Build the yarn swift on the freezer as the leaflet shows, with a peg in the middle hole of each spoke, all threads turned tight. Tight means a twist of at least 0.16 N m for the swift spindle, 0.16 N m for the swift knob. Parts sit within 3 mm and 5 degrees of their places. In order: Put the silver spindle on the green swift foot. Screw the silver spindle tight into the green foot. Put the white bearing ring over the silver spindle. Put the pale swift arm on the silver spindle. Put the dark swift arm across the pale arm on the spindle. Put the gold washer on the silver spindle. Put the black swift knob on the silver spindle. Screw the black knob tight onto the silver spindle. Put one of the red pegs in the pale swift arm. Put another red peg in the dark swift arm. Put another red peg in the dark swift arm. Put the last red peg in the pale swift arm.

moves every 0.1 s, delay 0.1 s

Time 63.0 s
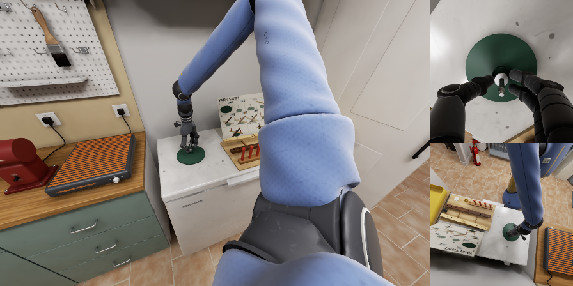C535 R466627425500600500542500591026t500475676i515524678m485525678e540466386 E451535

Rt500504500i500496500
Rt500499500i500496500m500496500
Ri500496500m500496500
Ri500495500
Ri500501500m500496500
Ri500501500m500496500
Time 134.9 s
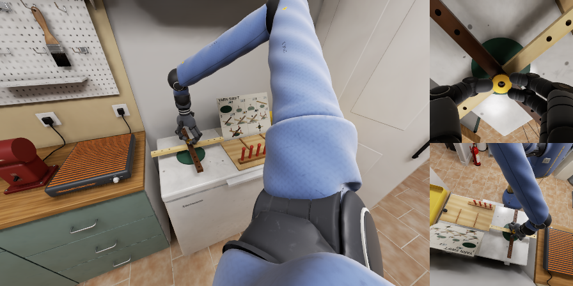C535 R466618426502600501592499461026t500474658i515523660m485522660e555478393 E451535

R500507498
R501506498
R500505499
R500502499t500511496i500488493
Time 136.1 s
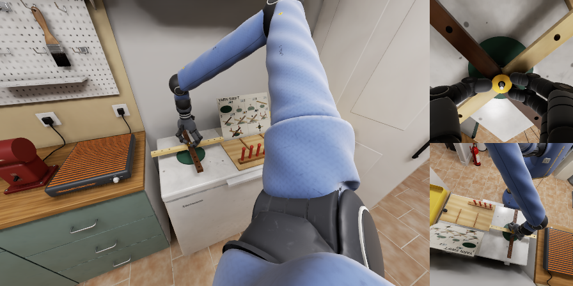C535 R466622426502600501592499461030t500472658i515525660m485524660e554480394 E451535

Rt500497500
Rt500499500i500503500m500503500
hold
hold
R500495498t500499500i500501500m500502500
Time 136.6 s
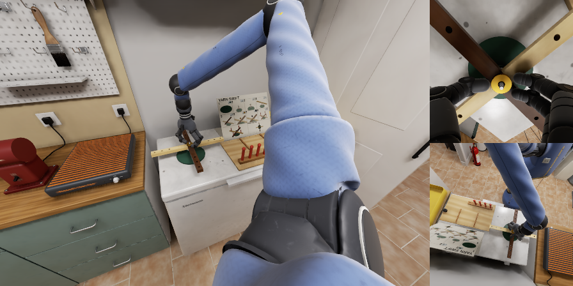C535 R466622426502600501592499461039t500469658i515530660m485529660e554480394 E451535

R500490498
R500485498t500497500i500503500m500503500
R500482499
R500482499t500497501i500503500m500503500
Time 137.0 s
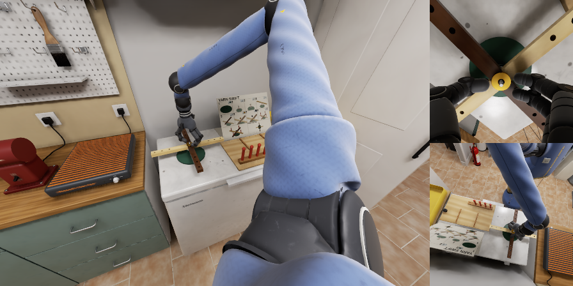C535 R466618426502600501592499461042t500467658i515531660m485532660e556477393 E451535

R500486498i500502500m500502500
R500491499t500499500
R500495499
hold
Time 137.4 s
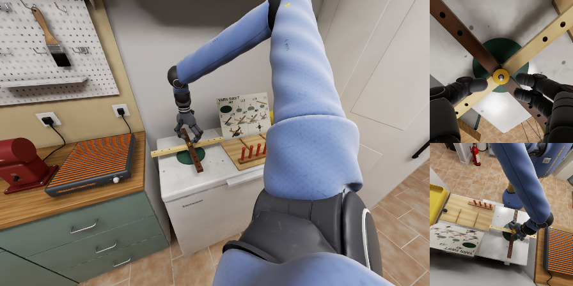C535 R466613426502600501592499461047t500465659i515534660m485534660e556475391 E451535

hold
hold
hold
R499498498
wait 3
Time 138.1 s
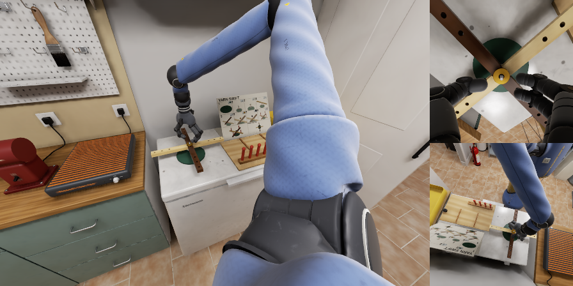C535 R466613426502600501592499461047t500465658i515534660m485534660e556475391 E451535

Rt500498502i500503502m500502502
Rt500486513i500514512m500514512
Rt500469519i500535518m500535518
Rt500453515i500542515m500542515
Rt500458505i500535506m500535506
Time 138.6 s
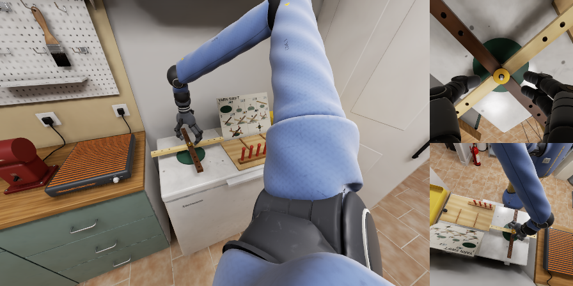C535 R466613426502600501592499461111t500433678i515567678m485567678e556475391 E451535

Rm500518501
Ri500512499m500512499
hold
hold
R500496498t500502501i500498501m500498501
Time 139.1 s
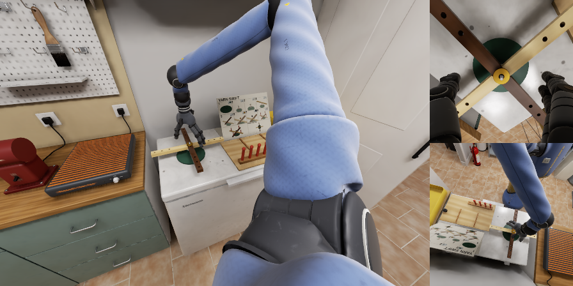C535 R466613426502600501592499461152t500408677i515590678m485590678e556475391 E451535

R501494498t500507503i500493502m500493502
R504493500501500500500t500504500i500499500m500499500
R509493501502501501500t500506502i500496501m500496501
R518493503504502501500t500499498i500500498m500500498
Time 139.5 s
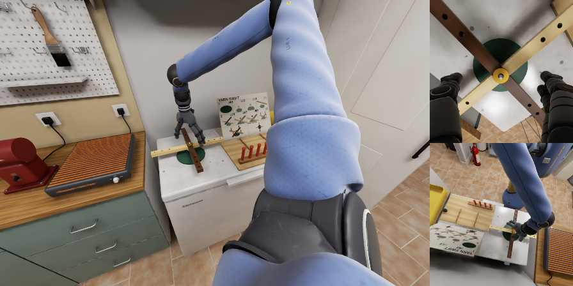C535 R466612426502600501592499461151t500413678i515586679m485586679e557474391 E451535

R526494505506502502500t500501499i500498499m500498499
R532495507507502502500t500501498i500498499m500498499e539509497
R535495507508502502500t500503499i500496499m500496499
R536496508508503502500t500504500i500496500m500496500
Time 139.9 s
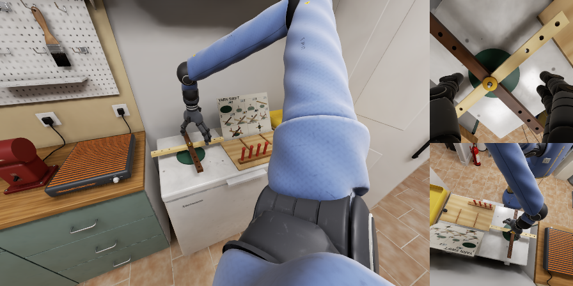C535 R478610430498599511591506458146t500415677i515584678m485583678e576477388 E451535

R535496508508503502500t500504500i500496500m500496500
R536496508508503501500t500503500i500495500m500495500
R537496508507503500500t500503500
R537496508506503500500i500496500m500495500
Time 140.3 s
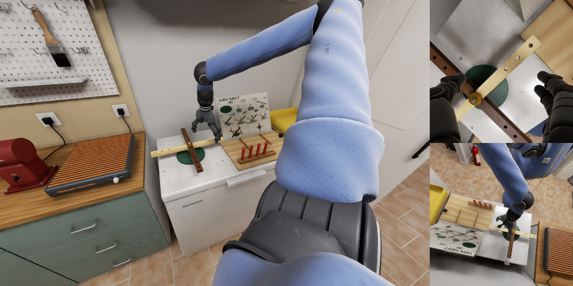C535 R492609434496598521589513455137t500419677i515579678m485578678e590481385 E451535

R537496509506503500500t500503500i500496500m500495500
R537496509505503500500t500503500i500495500m500495500
R538497509504503500500t500507500i500495500m500495500
R538497509504504499500t500503500i500495500m500496500
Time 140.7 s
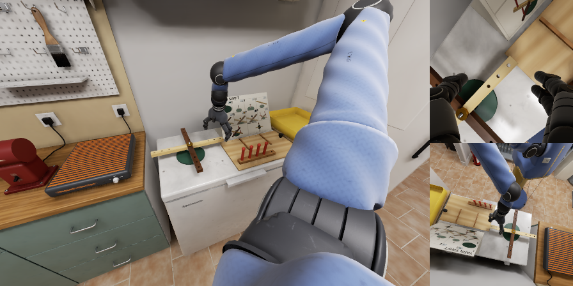C535 R510608439495596529586519453126t500424677i515572678m485571678e612490378 E451535

R538497509503504499500t500506500i500495500m500495500
R539497509502503499500t500502500i500496500
R539498510502503498500t500506500i500495500m500495500
R539498510502504498500t500503500
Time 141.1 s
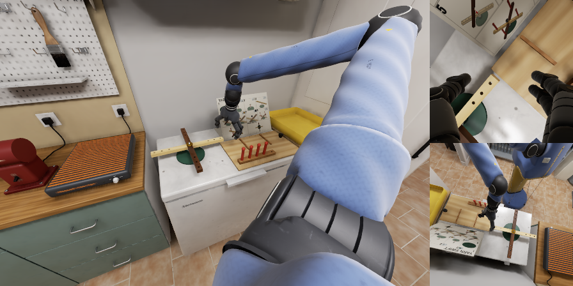C535 R526608444496594533584521450115t500429677i515567678m485566678e623492370 E451535

R539498510501504498500t500503500i500495500m500495500
R539497510501504498500t500503500i500496500
R540497510501504498500t500503500i500495500m500495500
R540498510501503498500t500504500i500496500
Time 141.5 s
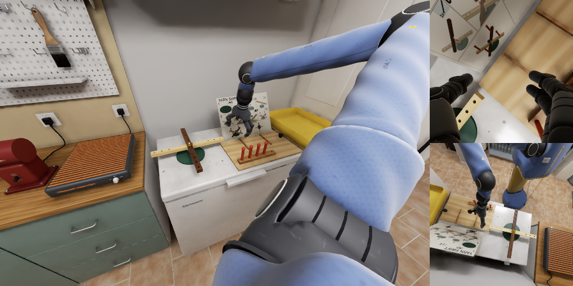C535 R541608449500594534582520446107t500433677i515562678m485562678e628491365 E451535

R539498510500503499500t500504500i500495500m500495500
R539498510500504499500t500504500
R538498510500504499500t500507500i500495500m500495500
R537499509499503499500t500504500
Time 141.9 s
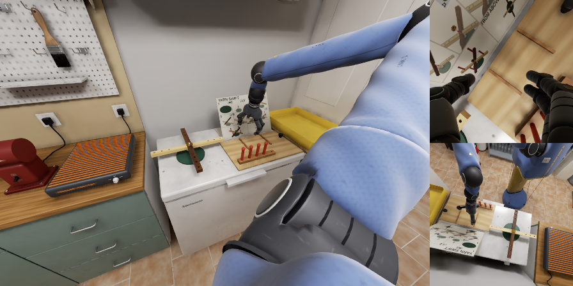C535 R558608454503594534579519442097t500438677i515557678m485557678e633488357 E451535

R538500509499503499500t500507500i500495500m500495500
R537500509498503499500t500502500
R536500509497503500500t500506500i500495500m500495500
R536501510497503500500t500503500
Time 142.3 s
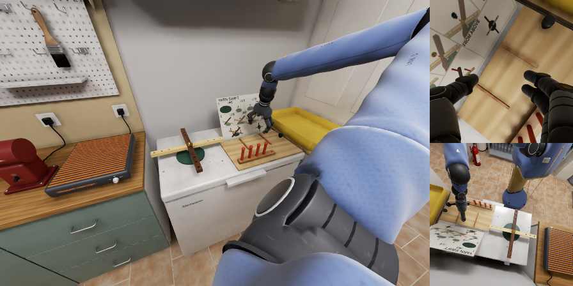C535 R576608459505595531576516437085t500444677i515552678m485552678e635486353 E451535

R536502510496503500500t500504500i500495500m500495500
R535502509495503501500t500504500
R534503509495503501500t500505500i500495500m500495500
R534503509494503501500t500505500i500496500m500496500
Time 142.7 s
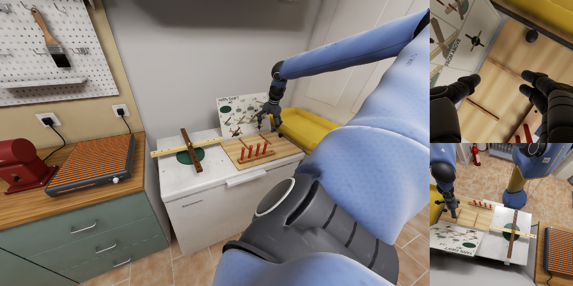C535 R592610464505597524573513433075t500449677i515547678m485547678e636487353 E451535

R533503509493503501500t500505500i500495500m500495500
R533504509493503502500t500505500i500496500m500496500
R533505509493502502500t500505500i500495500m500495500
R534504508493502502500t500505500i500496500m500496500
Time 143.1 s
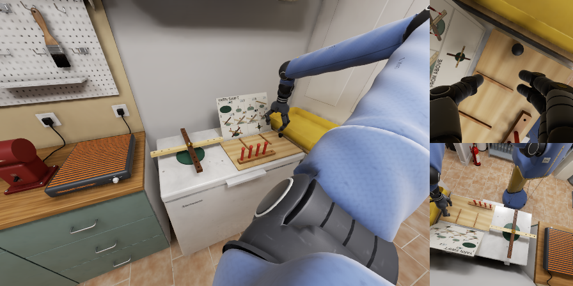C535 R605613468503599514570508429065t500455677i515542678m485542678e634488356 E451535

R532504508493503502500t500505499
R528506507494503501500t500512498i500491499m500491499e491518523
R523507506495502501500t500505500i500495500m500495500e492519522
R515509503i500498500m500498500
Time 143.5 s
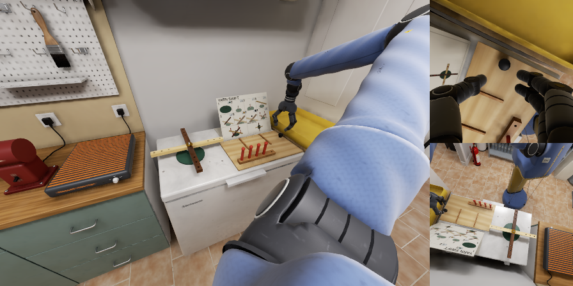C535 R619616472500600503567502426048t500465676i515535678m485535678e630494364 E451535

R508510501498500500500t500506499i500495499m500495499
R503510500t500502500i500497500m500497500
R500509499t500506499i500495500m500495500
R500505498t500499501i500501501m500501501
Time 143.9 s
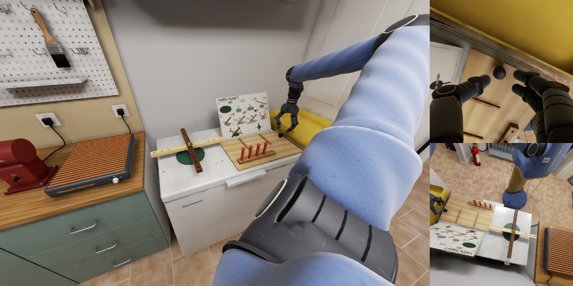C535 R623622473499600499567500426041t500468676i515531677m485531677e629498367 E451535

Ri500501501m500501501
Ri500501500m500501500
hold
R499499499t500499500
R498506500
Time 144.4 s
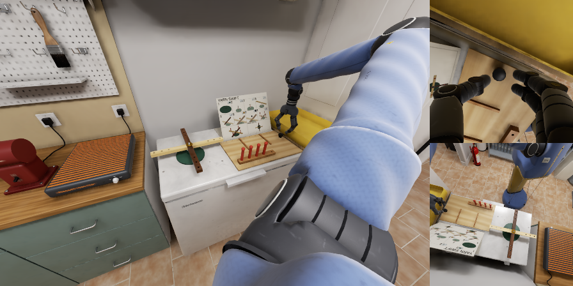C535 R623623473500600500567500426041t500468677i515531678m485531678e629498367 E451535

R496513500
R497516500
R498517499
R499515498
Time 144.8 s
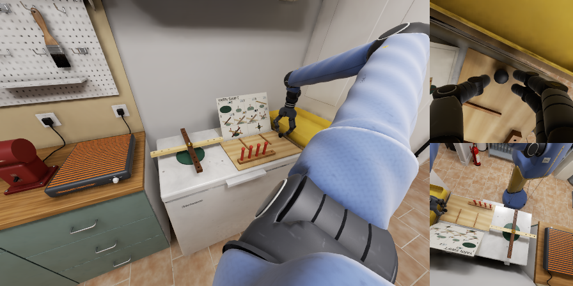C535 R622629474500600499567500426042t500467677i515531678m485531678e630502369 E451535

R500511498
hold
R500500498
hold
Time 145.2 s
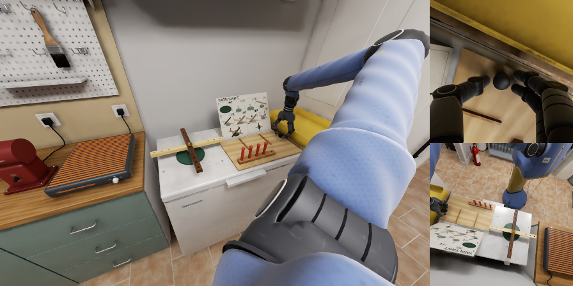C535 R621633474500600500567500426042t500467677i515531678m485531678e630503370 E451535

Rt500504500i500496500m500496500
Rt500505500i500495500
Rt500505500m500495500
Rt500505500i500495500m500496500
Rt500505500i500495500m500496500
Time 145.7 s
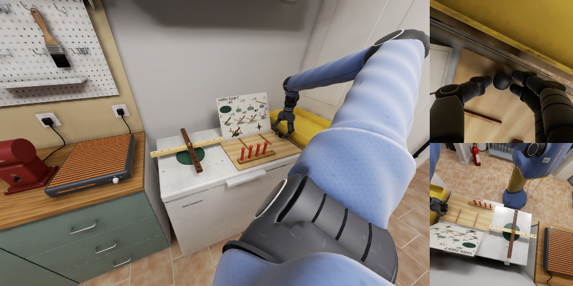C535 R621633474500600500567500426032t500472677i515527678m485527678e630503370 E451535

Rt500505500m500496500
Rt500501500i500500501m500496500
Ri500501500m500499500
Rt500509497i500493498m500495498
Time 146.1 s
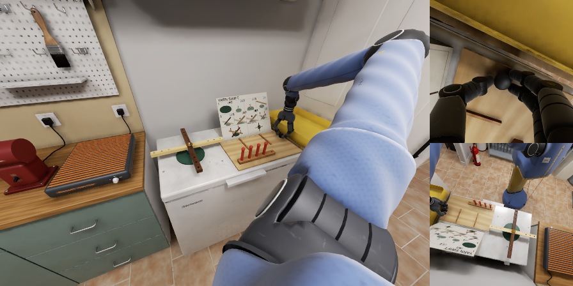C535 R621633474500600500567500426027t500475677i515525679m485524678e630503370 E451535

Rt500516494i500488496m500490496
Rt500514495i500489497m500491497
R500494499t500515495i500488496m500489497
R500490499t500514495
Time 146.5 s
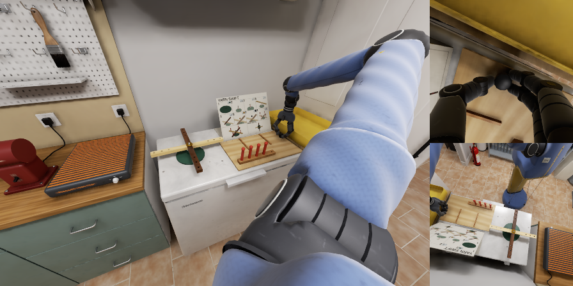C535 R621633474500600500567500426024t500477676i515523678m485523677e630503370 E451535

R500487498
R500486498t500514495
R500485499
R499486499
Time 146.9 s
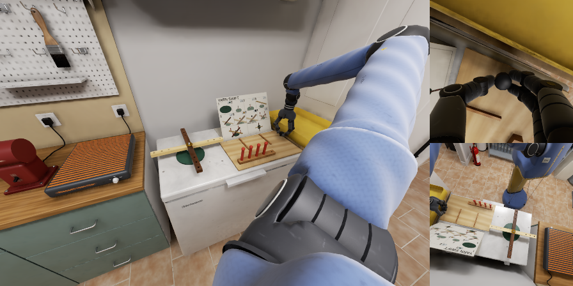C535 R622628474500600500567500426023t500477676i515523678m485523678e629500369 E451535

R499491499
hold
hold
R499490498501500500500
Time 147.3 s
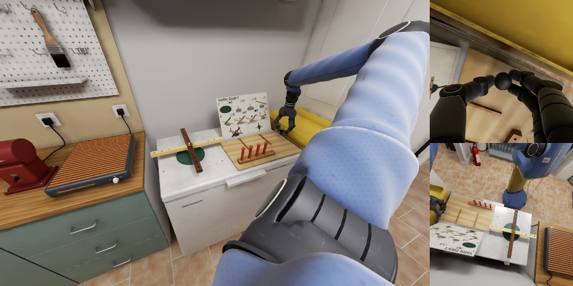C535 R621626474500600500567500426023t500477676i515523678m485523678e629499369 E451535

R495481496502499500500
R481475492504495498500e504489489
R466474488507492497500
R457474485509490496500
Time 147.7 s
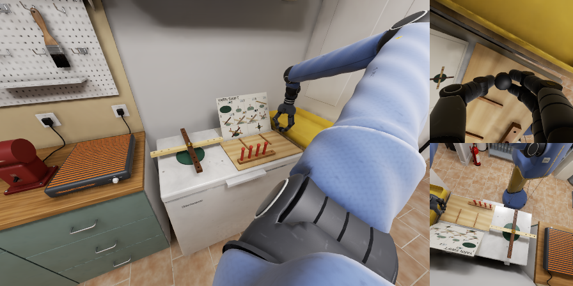C535 R616619472501600505571502429023t500477676i515523678m485523678e630495364 E451535

R455475484510489495500t500516494i500487496m500487496
R453476484510488496500t500518493i500485495m500486495
R452477484510488497500t500520492i500483494m500484494
R452481483508488497500
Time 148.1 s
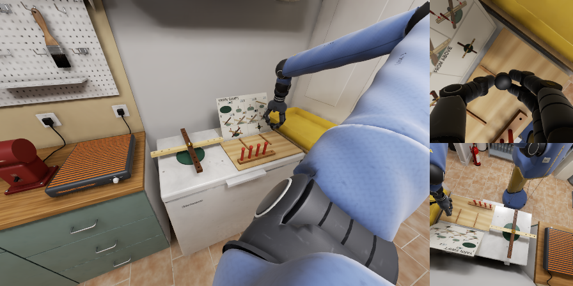C535 R596608466506598520582507443023t500477676i515523678m485523678e632485355 E451535

R450482484507488497500i500484494
R450486484505488498500e498498500
R449488483504487498500
R449491483503487498500
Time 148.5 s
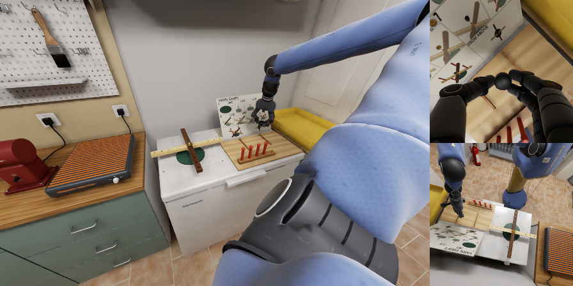C535 R572601459506594532592507462023t500477676i515523678m485522677e631479352 E451535

R449493484502487499500
R449495484501487499500
R449497483500487499500
R448498483500487499500
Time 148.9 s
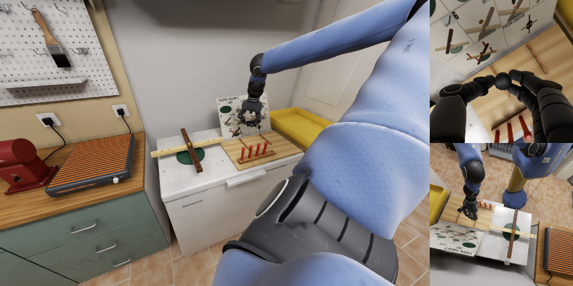C535 R549599452502594535598505481023t500477676i515523678m485522677e625478357 E451535

R448498484500487499500
R449499484499487499500
R448499483498487499500
R449499484498487499500
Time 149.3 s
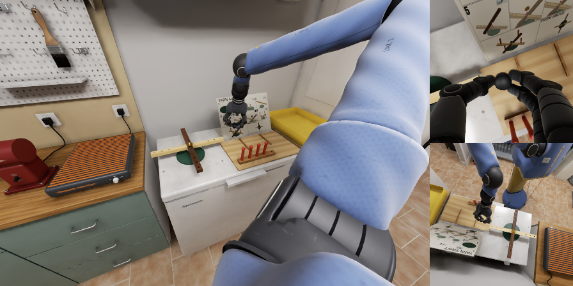C535 R527599445498594534600502500023t500477676i515523678m485522677e616477366 E451535

R448499484497487499500
R448499484496487499500
R448500484495487499500
R448500484494487498500e457489518
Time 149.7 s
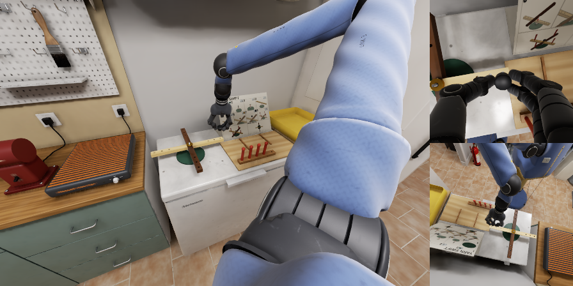C535 R504600438495596529598499520023t500477676i515523678m485522677e600473374 E451535

R449500485493487498500e452488516
R448501485491487497500
R448502485489487497500
R448502486489487497500
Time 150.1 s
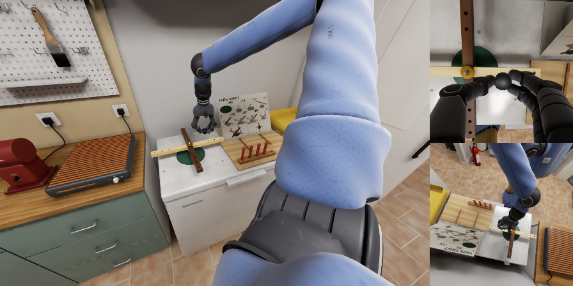C535 R482602431497599515592497538023t500477676i515523678m485522677e575466381 E451535

R452503487490488497500
R461507489491490498500e461513520
R471512491493492499500e475522522
R487514496e487518515
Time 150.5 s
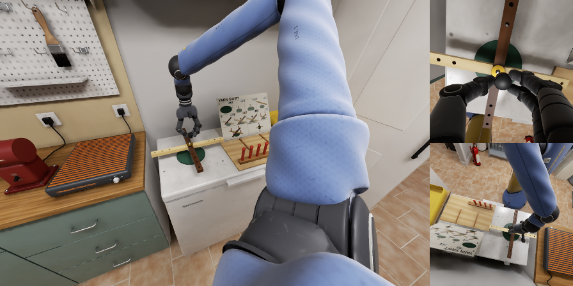C535 R465606426500600502585499552023t500477676i515523678m485522677e557469387 E451535

R496511498499499500500e494511509
R500504498
hold
hold
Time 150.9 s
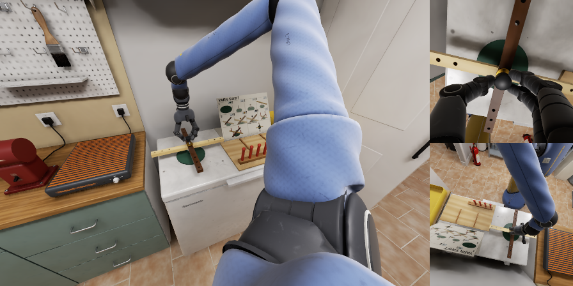C535 R464609426501600501585499553023t500477676i515523678m485522677e555471389 E451535

hold
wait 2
R501498499
hold
hold
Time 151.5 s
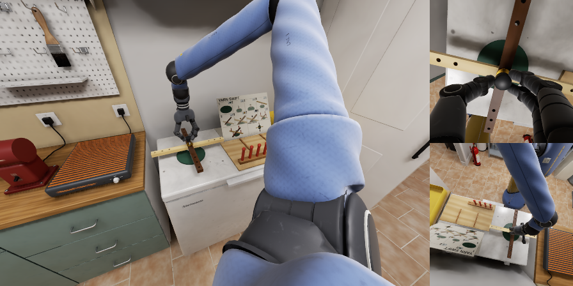C535 R464609426500600501585499553023t500477676i515523678m485522677e555471389 E451535

hold
R502502498501500500500
R504504497502500499500
R503505497
R501504497
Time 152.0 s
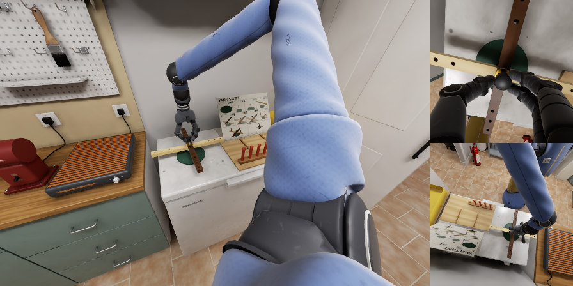C535 R465610426501600502585498553023t500477676i515523678m485522677e555471389 E451535

R500504498
R500505498
hold
hold
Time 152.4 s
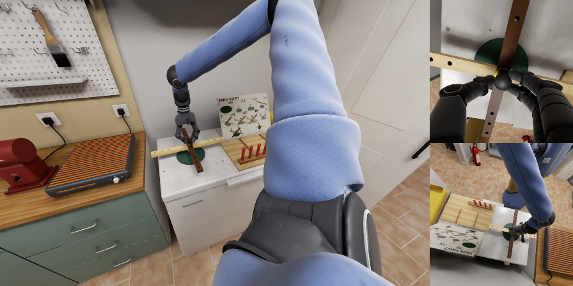C535 R465613425501600503585497553023t500478676i515523678m485522677e554472390 E451535

hold
R500499500500521500500t500525489i500480492m500480492e503512507
R500499500500542500500t500526488i500479492m500479492e508522513
R500500501501549500500
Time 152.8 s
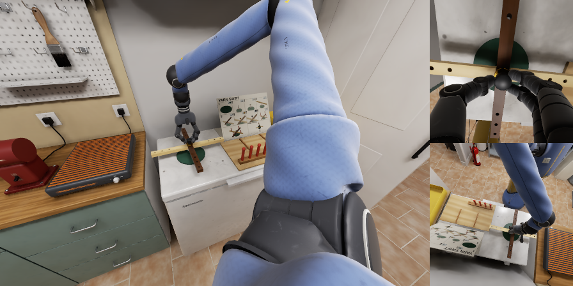C535 R465613426502600502597498525022t500478676i515523678m485522677e557476392 E451535

R500499501501550500500i500479492
R500499500500550500500e504517510
R500499500500551500500
R501499500501550500500
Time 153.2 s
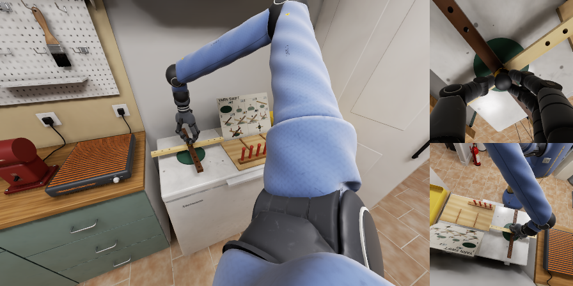C535 R465613426503600500587498451022t500478676i515523678m485522677e559482395 E451535

R501499500501549500500
R501499500500549500500e506517509
R501499500500549500500
R502499499500550500500
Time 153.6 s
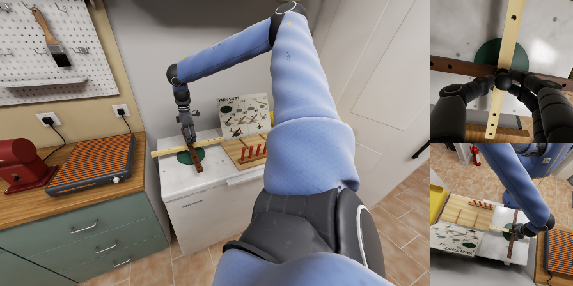C535 R465613427502600498531498405022t500478676i515523678m485522677e562488398 E451535

R502499499500549500500
R502499499500548500500e508516506
R501499498501548500500
R501499498501548500500
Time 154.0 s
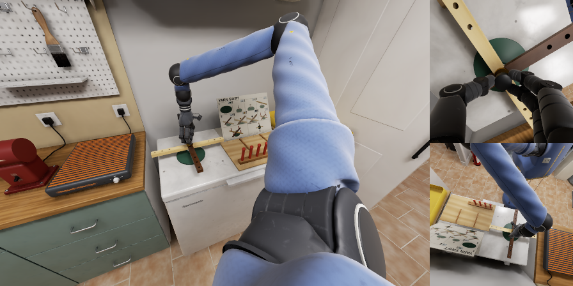C535 R466613427500600497458498409022t500478676i515523678m485522677e566493400 E451535

R501499498500547500500e507515505
R501499497500547500500
R501499497500547500500
R500499497500548500500e505512504
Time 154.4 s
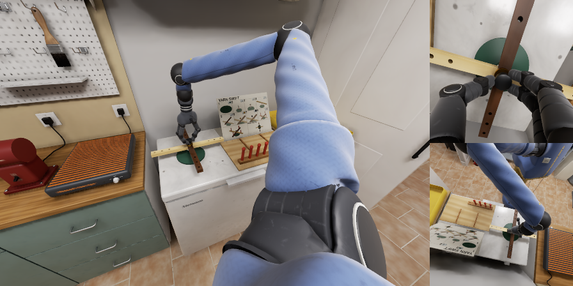C535 R466613426498600498409497459022t500478676i515523678m485522677e569497401 E451535

R500499497500547500500
R500499497500547500500
R500499497500547500500e503512504
R499499497500547500500
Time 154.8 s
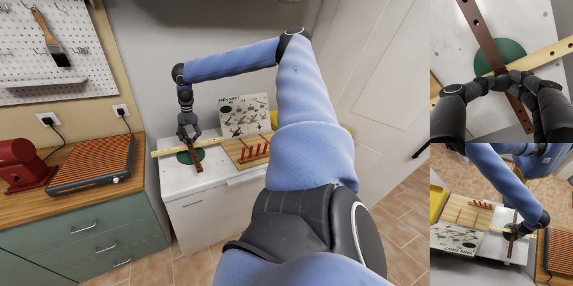C535 R466613426497600499404497529022t500478676i515523678m485522677e572502402 E451535

R499499497500546500500
R499499497500541500500t500519493i500485495m500485495
R499499498500525500500t500505498i500495499m500495499
Rt500499500i500501500m500501500
